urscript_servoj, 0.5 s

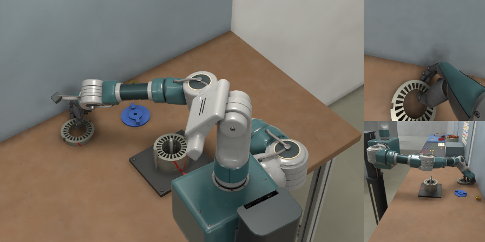R joints 85 -2 -98 52 -120 59 -98, 709 145 17, 0 23 -97, 98 -21 -5, 33, tips 15 23 124, 24 71 125, 7 71 125, -10 40 66, -22 39 59. Torso joints 657. Base. Camera -609 477 1420, 60 -32 -73, -49 -87 -1
servoj([1.4783, -0.0326, -1.7105, 0.8995, -2.1002, 1.0234, -1.7104])
rq_move(168)
set_thumb([0.015, 0.023, 0.124])
set_index([0.024, 0.071, 0.125])
set_middle([0.007, 0.071, 0.125])
set_ring([-0.010, 0.040, 0.066])
set_little([-0.022, 0.039, 0.059])
set_torso([0.657])
set_base([0.000, 0.000, 0.0000])

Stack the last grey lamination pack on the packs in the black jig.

servoj([1.4783, -0.0330, -1.7110, 0.8987, -2.0992, 1.0227, -1.7102])
rq_move(237)
set_thumb([0.015, 0.030, 0.124])
set_index([0.024, 0.062, 0.126])
set_middle([0.007, 0.062, 0.125])
set_little([-0.021, 0.039, 0.059])
set_base([0.000, 0.000, 0.0001])
